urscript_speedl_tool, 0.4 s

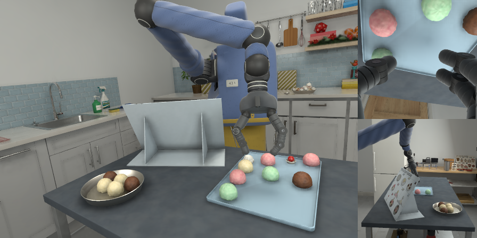R 224 244 617, -10 93 -34, 94 -2 -35, 58, tips 0 -41 177, 15 39 178, -15 40 178. Camera 371, -2 20 98, 100 9 0

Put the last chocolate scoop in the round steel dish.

speedl(in_tool([0.061, 0.212, 0.035, -0.17, 0.05, -0.59]), a=5)
rq_move(157)
set_thumb([0.000, 0.000, 0.000])
set_index([0.000, 0.000, 0.000])
set_middle([0.000, 0.000, 0.000])
